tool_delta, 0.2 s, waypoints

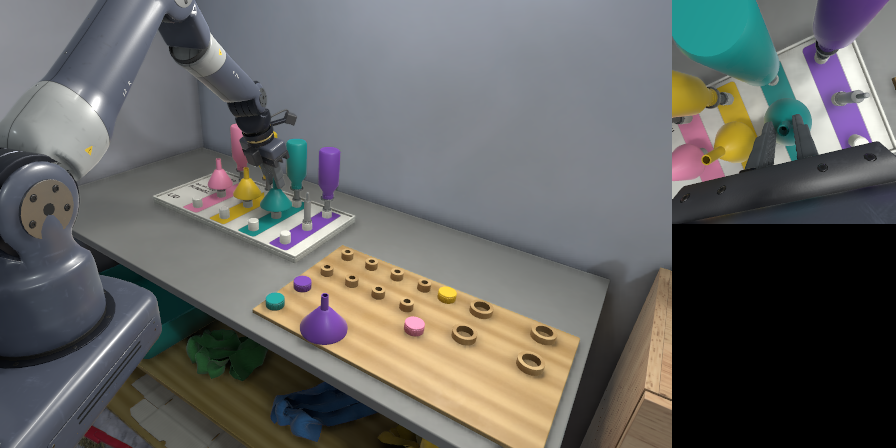R -129 452 1051, 22 94 26, 76 0 -66, 24. Base. Camera 1326, 2 47 88, 100 -4 0

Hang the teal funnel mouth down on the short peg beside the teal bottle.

R500500500500500500510
